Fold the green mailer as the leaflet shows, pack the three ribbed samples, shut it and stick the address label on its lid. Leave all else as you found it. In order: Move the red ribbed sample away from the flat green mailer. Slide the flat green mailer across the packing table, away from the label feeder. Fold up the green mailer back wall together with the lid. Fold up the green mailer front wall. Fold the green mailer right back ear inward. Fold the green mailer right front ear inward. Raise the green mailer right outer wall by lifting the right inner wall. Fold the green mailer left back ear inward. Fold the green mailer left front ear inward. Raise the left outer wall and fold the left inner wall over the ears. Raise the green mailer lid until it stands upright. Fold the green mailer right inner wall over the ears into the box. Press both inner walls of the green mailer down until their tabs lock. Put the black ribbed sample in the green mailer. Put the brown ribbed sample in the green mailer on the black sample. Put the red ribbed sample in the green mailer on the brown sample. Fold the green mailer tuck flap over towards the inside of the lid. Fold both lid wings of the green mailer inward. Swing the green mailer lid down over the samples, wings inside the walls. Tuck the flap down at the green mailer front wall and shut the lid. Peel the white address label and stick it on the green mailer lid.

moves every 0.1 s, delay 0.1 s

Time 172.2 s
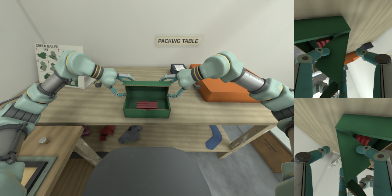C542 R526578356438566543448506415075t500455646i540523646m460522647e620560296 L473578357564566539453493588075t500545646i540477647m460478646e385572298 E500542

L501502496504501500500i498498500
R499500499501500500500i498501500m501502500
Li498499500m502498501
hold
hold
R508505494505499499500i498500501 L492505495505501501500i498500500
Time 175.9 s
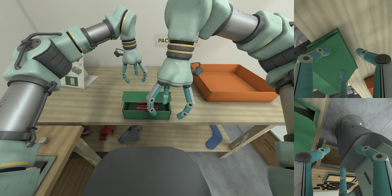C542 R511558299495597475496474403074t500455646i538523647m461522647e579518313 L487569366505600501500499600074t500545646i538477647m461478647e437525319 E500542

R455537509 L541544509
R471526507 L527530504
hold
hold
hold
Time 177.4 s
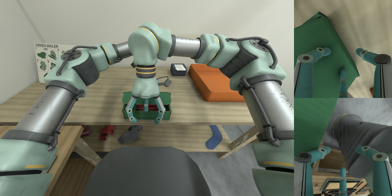C542 R498575306499596473498473404073t500456646i538523647m461522647e568527319 L500585367500600500502500600073t500545646i538479646m461479646e446534322 E500542

R500522503504500500500t500498500 L500502498i501497500m500497500
R500520507505500500500 Li501497501
R500518511507500500500 Lm500497501
R500515514509500500500t500497500
R500513517511500500500t500496501 L500502497i502497501m500496501
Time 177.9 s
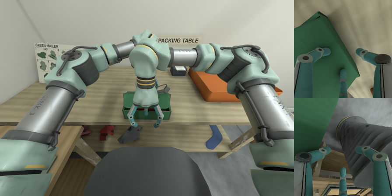C542 R498585310499598482498482402072t500457646i538523647m461522647e568531320 L500585367500600500503500600073t500545646i538478646m461479646e446534322 E500542

R500511518513500500500
R500509519515500499500 Li502497501
R500504516515500499500t500495500 L499500496
R500500513514500500500 L499500493i502496501m500495500
R500498510514500500500t500494500 L499501492
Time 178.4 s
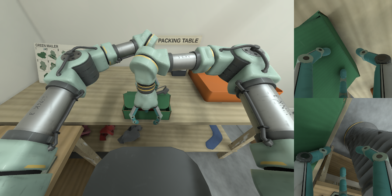C542 R498589317500600501498501400072t500457647i538523647m461522647e568529320 L500585366500600500503500600072t500545646i538480647m461480647e445534322 E500542

R500500509515500500500 L500503491
R500503506514500499500 L500505491i503492501m500492501
R499507503512500499500t500494500 L500507491m499491501
R499509501511501500500 L500510491i503490501m499490501
R499510500511500500500t500493500 L500512491m498489501
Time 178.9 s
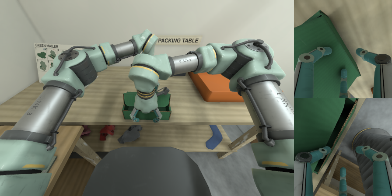C542 R498590320501598518498518402073t500456647i538523647m461522647e566526319 L500585365500600501502499600071t500545646i539483646m462482646e444534322 E500542

R499510498513500500500 L500513491i503488501m498488501
R499507494513500500500 L500515491i504487501m498487501
R499498486510500500500 L500516491i504486501m498486501
R499488477 L500516492i504486501
R499475472497500500500 L500515493i503486501m497488501
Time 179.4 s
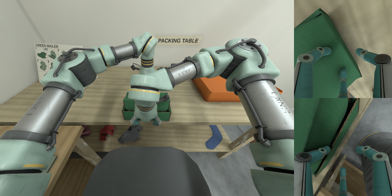C542 R498594317501594533498533406073t500456646i538523647m461522647e562525319 L500588363500600500503500600073t500545646i539479646m462477646e442536322 E500542

R499467472492500500500t500493500 L499514494m497491501
R500472479492500500500t500497500 L499512496m498493501
R500483487t500503500 L499510497i502495500m497498501
Rt500505500 L500509497i503498500m497500501
Li503499501m497501501
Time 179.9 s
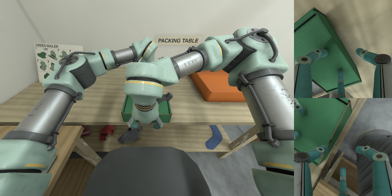C542 R498584309501596526498526404076t500451647i538523647m461522647e562520318 L500591362500600500503500600079t500545646i539471646m462470647e441538322 E500542

Li501498501m497502501
Rt500501500 Li501499501m497502501
Li501499501m499501501
Li501500501m499502501
Li501501501
Li501502501m498503501
R500500501 Li501503501m498504501
Li501504501m498504501
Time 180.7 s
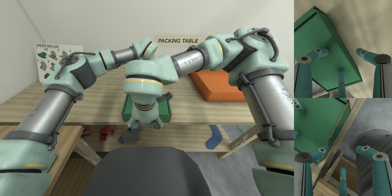C542 R498584309501597526498526403074t500454647i538523647m461522647e562520318 L500591362500600499503501600077t500545646i540473646m462473647e442538323 E500542

Lm498505501
Li500505502m497505501
Lm497506501
Li500505502m496506501
Li500505501m496507501
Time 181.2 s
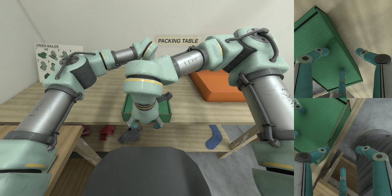C542 R498584309501597526498526404074t500454647i538523647m461522647e563520318 L500591362500600499503501600075t500545646i540476647m462475647e442538323 E500542

hold
Rt500497501i504502500m497502501
Rt500487503i513507502m487507503 Li499505500
Rt500473502i524513501m480511502 Lm498504500
Rt500472499i525514499m474515499
Rt500478497m482510498 Li499506501
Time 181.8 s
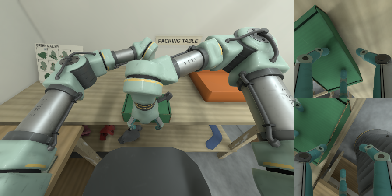C542 R498584309501597526498526403122t500429649i560535649m441534649e563520318 L500591362500600499503501600076t500545646i540476646m459479647e442538323 E500542

Ri511506498m488507498 Li498506501m500502501
Rt500498500 Li498507501
Rt500498499m497502499 Lm501501501
hold
R506499501t500506500i496498500m504498500 L499505502t500495496i495506498m506501497
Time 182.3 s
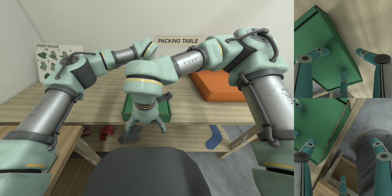C542 R498584309501597526498526404142t500419647i571541647m429541647e563520318 L500591362500600499502501600076t500545646i540476647m459480647e442538323 E500542

R529497507503500500500t500513500i490494500m510494500 L499494502t500491492i490507489m512504488
R553494513506500500500t500512500i490495500m510495500 L498480502502500500500t500489488
R572491517508500500500t500508499i491495499m509495499 L497464498501498500500t500491492i496502497m503500498
R579490516508500500500t500505500i491495500m509495500 L492458492501494500500t500494498i494503499m505502500
R581490516509500500500t500505500i491494500m509495500 L478464483501484500500t500504503i497501495m503501496
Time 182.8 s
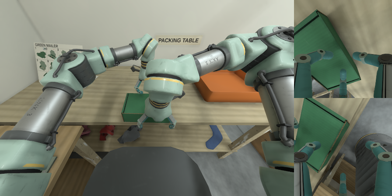C542 R515583313500595532498532405118t500433646i558534647m442534647e585519311 L499585361500600499501501600052t500532635i531483638m469483638e441532320 E500542

R580491517509500500500t500505500i490494500m510494500 L464473475500473500500t500502499i498501494m502501494e458493494
R578491520509500499500t500506500i490494500m509495500 L452480470500466499500t500499496i501499498m499499498
R574492525509500499500t500507500i490495500m509494500 L447485467500462499500t500493496i493504498m506504498
R565495537511500499500t500508500i490494500m510494500 L445488466500461500500t500499499i500500499m500500499
R552499550512500499500t500508500i490494500m510494500 L445489465499461500500t500499500i496502497m504502497
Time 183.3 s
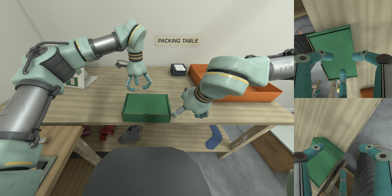C542 R549580325500589545498545411086t500444647i542524647m457524647e619525290 L481575350500600501457499590041t500529633i524486633m476486633e420531317 E500542

R527506563512500499500t500509500i490494500m510494500e515519491 L446489465499461500500t500502500i503498500m497498500
R503511571512500499500t500508500i489494500m511494500 L445489465499461500500t500501499
R482515574511500499500t500511500i489494500m511494500 L445489466499460500500
R470516574511500499500t500512500i489494500m511494500 L445489466499460500500
R465517573510500499500t500512500i495497500m505497500 L446489465499460500500
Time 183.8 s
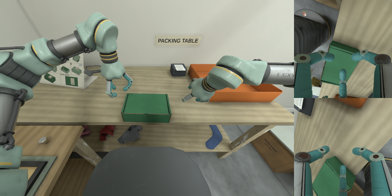C542 R553584353500581558499558419052t500459647i526515647m473515647e618531294 L459571336501600500415500553047t500531632i527484633m473484633e398533307 E500542

R463517572510499500500t500512500i495497500m506497500 L446489465499461500500
R463517572510499500500t500512500e453519542 L446488465500461500500
R465516567510499501500t500503499i493496498m507496498 L450489467500464501500
R474511546t500510496i485491493m515491493 L466492477500475501500
R484505524t500503499i497498498m503498498 L483496487499486501500
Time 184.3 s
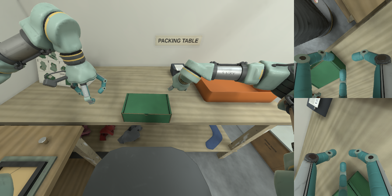C542 R541590380500574567500567426032t500472646i519511646m481511646e602538309 L439567324500600501400500507047t500531632i527484633m473484633e380534293 E500542

Rt500508498i494496497m506496497 L495498495499495500500
Rt500499502i508505503m492505503
R499499499501500500500i507504503m493504503
hold
hold
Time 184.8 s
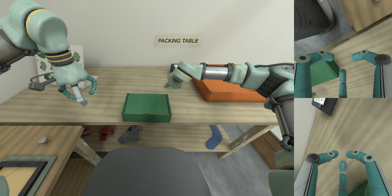C542 R538591384500572569500569428029t500477646i519511646m481511646e600539311 L437567322500600500400500499047t500531632i527484633m473484633e379535292 E500542

hold
B502495500
B508484499
B514474498
B515471497
